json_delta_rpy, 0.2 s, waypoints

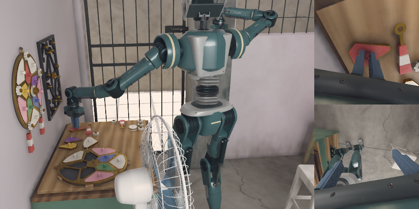R 285 -304 455, 0 0 -100, 0 -100 0, 110. L 350 652 40, 0 0 -100, -78 -63 0, 12. Base. Camera -1289 934 753, 84 -42 -34, -45 -89 -1

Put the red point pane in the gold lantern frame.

{"left": {"position": {"x": -5.8, "y": 0.3, "z": 13.0}, "rotation": {"roll": 0.0, "pitch": 0.0, "yaw": 2.5}, "grip": 0.00}, "base": {"forward": -0.1, "left": 0.0, "turn_left": 0.0}}
